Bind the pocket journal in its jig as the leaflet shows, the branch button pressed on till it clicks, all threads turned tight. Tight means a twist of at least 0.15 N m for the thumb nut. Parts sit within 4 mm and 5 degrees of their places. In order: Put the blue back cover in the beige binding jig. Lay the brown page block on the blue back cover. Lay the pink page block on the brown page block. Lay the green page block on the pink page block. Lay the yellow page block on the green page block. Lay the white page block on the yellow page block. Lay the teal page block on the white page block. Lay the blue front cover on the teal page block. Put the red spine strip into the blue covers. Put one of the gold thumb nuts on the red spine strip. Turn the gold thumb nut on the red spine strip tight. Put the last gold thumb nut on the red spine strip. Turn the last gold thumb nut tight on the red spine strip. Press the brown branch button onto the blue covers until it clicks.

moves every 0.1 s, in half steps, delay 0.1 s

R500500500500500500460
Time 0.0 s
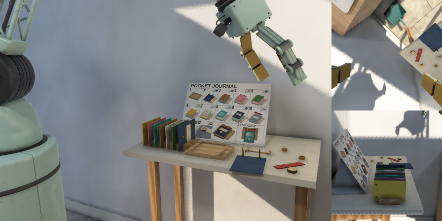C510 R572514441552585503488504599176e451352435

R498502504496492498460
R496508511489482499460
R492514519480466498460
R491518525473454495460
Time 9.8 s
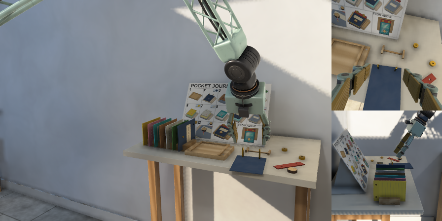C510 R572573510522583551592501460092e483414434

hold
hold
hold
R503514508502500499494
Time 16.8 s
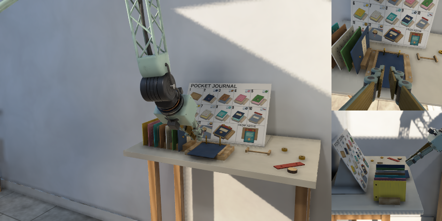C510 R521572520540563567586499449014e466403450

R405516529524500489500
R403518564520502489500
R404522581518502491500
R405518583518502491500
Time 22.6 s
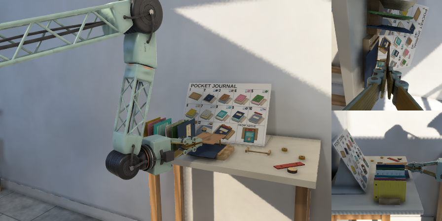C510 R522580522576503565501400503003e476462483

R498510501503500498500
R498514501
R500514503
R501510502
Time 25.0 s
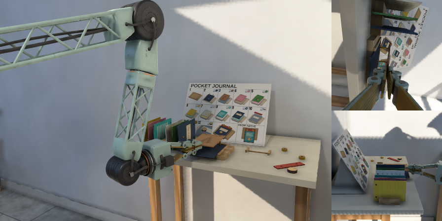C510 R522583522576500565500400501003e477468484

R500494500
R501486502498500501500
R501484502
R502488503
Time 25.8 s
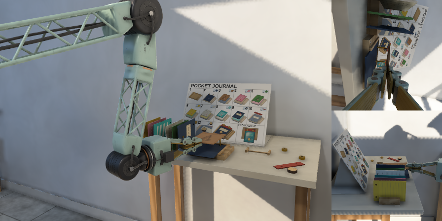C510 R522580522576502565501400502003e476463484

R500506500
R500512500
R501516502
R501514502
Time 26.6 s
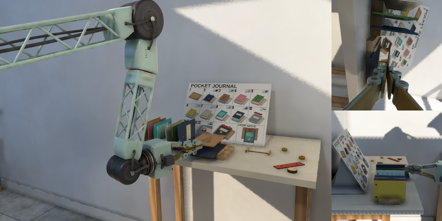C510 R523583523576501565500400501003e477467484

R500494500
R500488500
R498484497
R496488495
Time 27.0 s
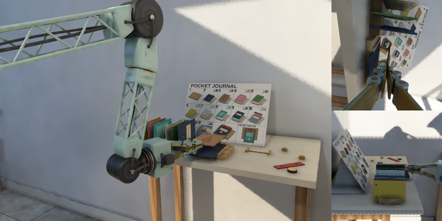C510 R523582523576502565501400502003e476464484

R498492497
hold
hold
hold
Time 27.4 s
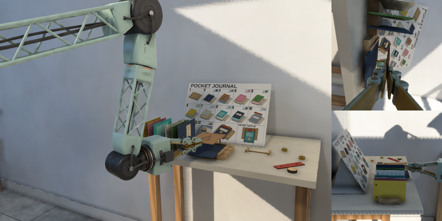C510 R522580522576502565501400502003e476463484

R503506500
R504512499500502500500
R503516500
R500514500
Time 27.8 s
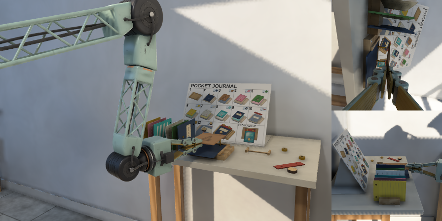C510 R523581522576502565501400502003e476464484

hold
R500504500
hold
hold
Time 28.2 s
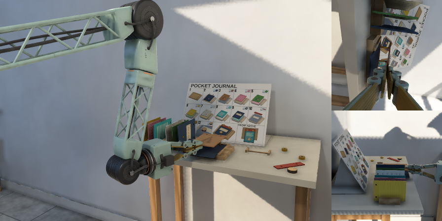C510 R523583522577501564500400501003e476467485

R500494500
R500488500
R497484500
R497486500
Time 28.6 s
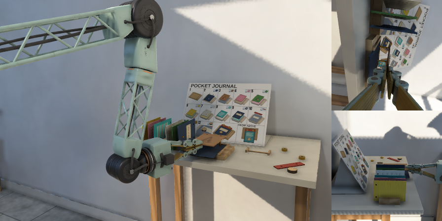C510 R523582522577502564501400502003e476465484

hold
hold
hold
R498506501
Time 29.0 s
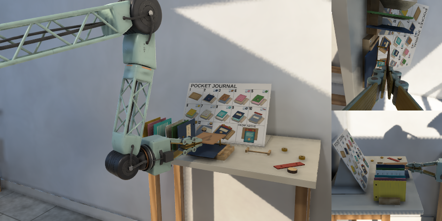C510 R522580522577502564501400502003e475463484

R497512502
R497514502
R498512501
R500510500
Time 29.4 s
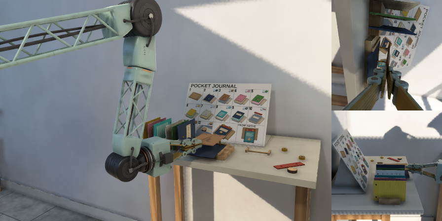C510 R522582523577502564501400502003e475465485

hold
hold
hold
R500492500
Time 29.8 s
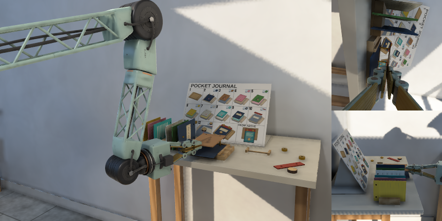C510 R522583523577501564500400501003e476467485

R500486500
R499484496
R499488493
hold
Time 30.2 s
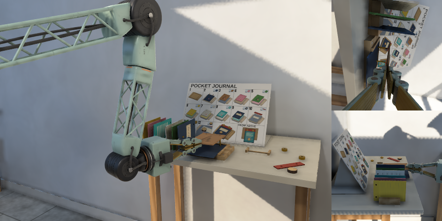C510 R522581522577502564501400502003e475464485

R500496497
R500500500
hold
hold
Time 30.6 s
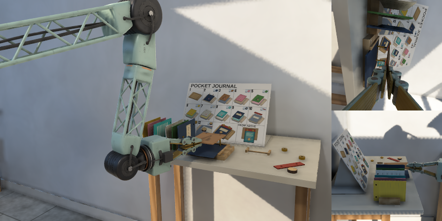C510 R522580521577502564501400502003e476463484

hold
R500506500
R500512500
R500514500
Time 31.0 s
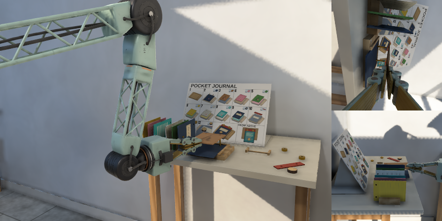C510 R522581522577502564501400502003e476464484

R500512500
R500508500
hold
hold
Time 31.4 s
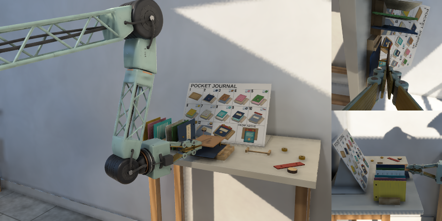C510 R522583522577502564501400502003e476466485

hold
R501502502497500502500
R501504504494500505500
R504508505488502507500
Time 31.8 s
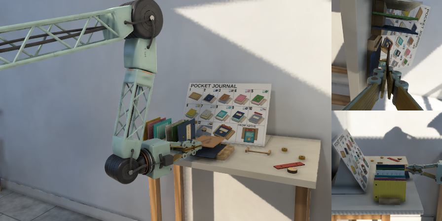C510 R522583522576503564501400502003e476466485

R502510506486500508500
R504508505486500508500
R502506503488500507510
R501504502494500505507
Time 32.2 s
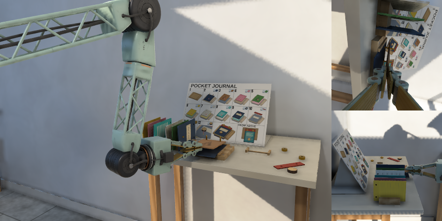C510 R522585523576511564506401510003e475460484

hold
R501500502
hold
hold
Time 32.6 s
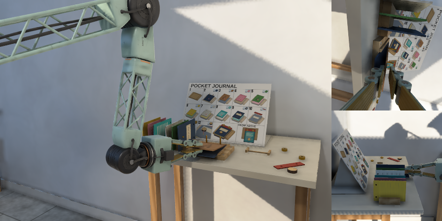C510 R522586523576514563507401513013e474458484

hold
R499500498
R497500492
R492500486
R485498481501500502500
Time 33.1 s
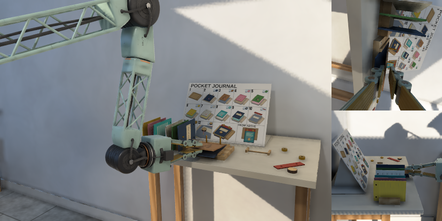C510 R522586522576514563508401513013e474458484

R467496480506502511500
R446494489516504523500
R424492520531506542500
R412492549542508556500
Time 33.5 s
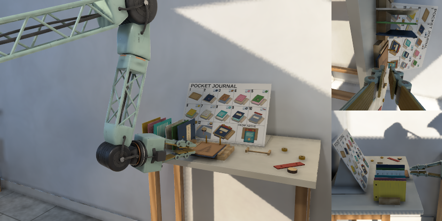C510 R513585519575519564520402505013e472455485

R404488568546508565500
R402490573549508568500
R403488574547508570500
R400488574546506568500
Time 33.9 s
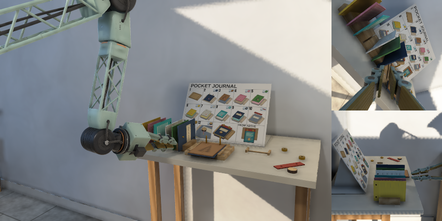C510 R494583533568529568560426471013e455445495

R402486573546506568500
R405488573547506570500
R411488568545504564500
R431492552533502548500
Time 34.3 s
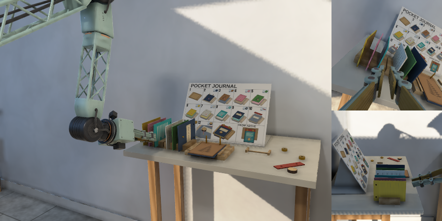C510 R473580548556534575583476449013e439436503

R456496535522500531500
R481496515511498514500
hold
hold
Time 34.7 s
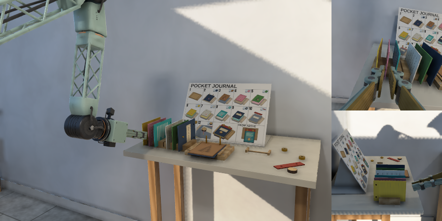C510 R465579554551534579584500446013e433434506

hold
R508500514
R517500528
R527500540
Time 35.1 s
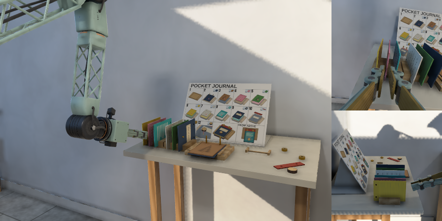C510 R466579556550534580584500447013e433434506

R528500542
R522498534
R513498520
R506498508
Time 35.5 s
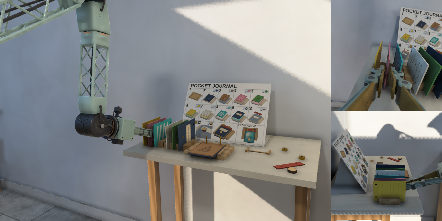C510 R471579564550533580585500447013e434433505

hold
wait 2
R500500500500500500487
hold
hold
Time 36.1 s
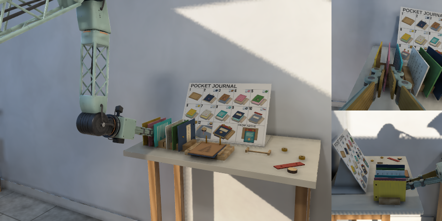C510 R472579564550534580585500447013e434433505

hold
hold
hold
R500498500
R500488500
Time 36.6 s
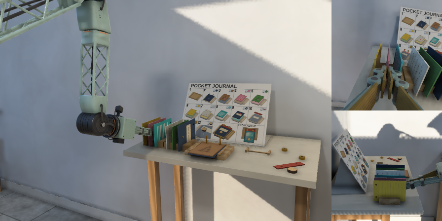C510 R472579564550534580585500447003e434433505

R500470500
R500438500
R500410500
R499386498
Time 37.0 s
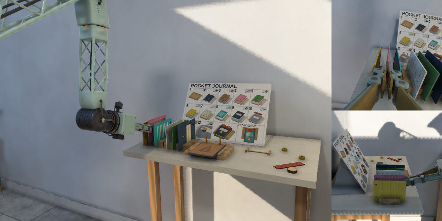C510 R472573564550533580585500447003e432426502

R503382495496500498500
R519404482490500485500
R539438469481498469500
R559482456472498451500
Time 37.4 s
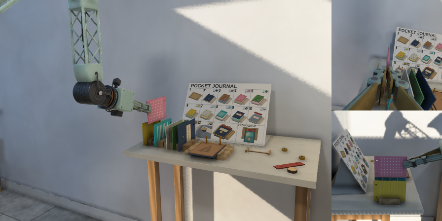C510 R473550562552535578585494447003e425403489

R572514443466498438500
R580530437461500429500
R585536430459500425500
R585536427458500424500
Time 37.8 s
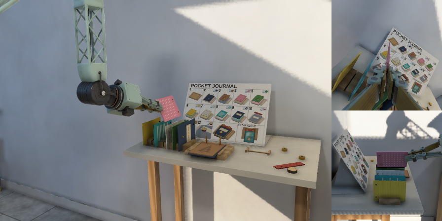C510 R487550551562530572575449457003e432406487

R590538427456500422500
R588540428456500422500
R585544427458500424500
R580554434466498435500
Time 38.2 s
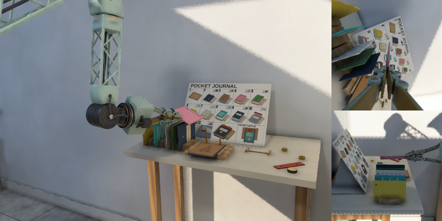C510 R505557536573516566535408484003e450425489

R568572444480498455500
R551584458490500475500
R532580470
R519566479
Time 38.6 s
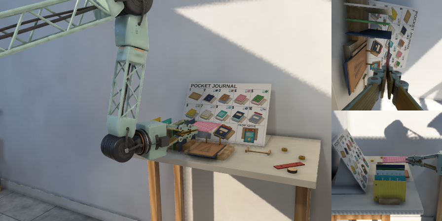C510 R520570525576503565502400502003e471452484

R508542491
R502522499498500501500
hold
hold
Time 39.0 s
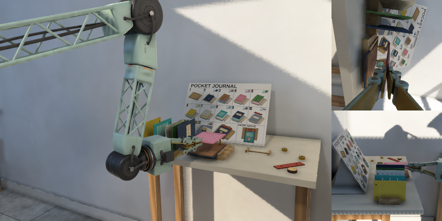C510 R522580522576501565501400502003e476463484

hold
R500506497
R500512497502500499500
R500514500
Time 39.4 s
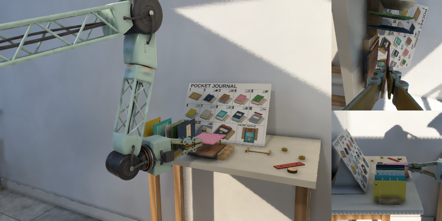C510 R522581522576502565501400502003e476463484

R501514502
hold
R500504500
hold
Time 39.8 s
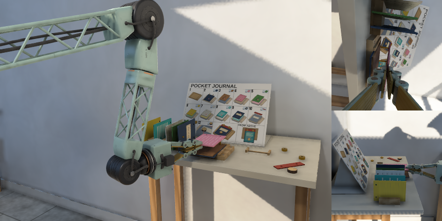C510 R523583522576501565500400501003e477467484

hold
R500502500496500501500
R501504502492500503500
R501506502489500506500
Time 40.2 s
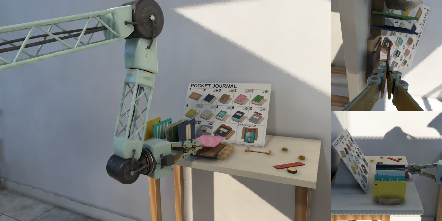C510 R523584522576503565501400503003e477465484

R501506504486500508500
R501508504486500508500
R501508504489500509510
R502506503492500506507
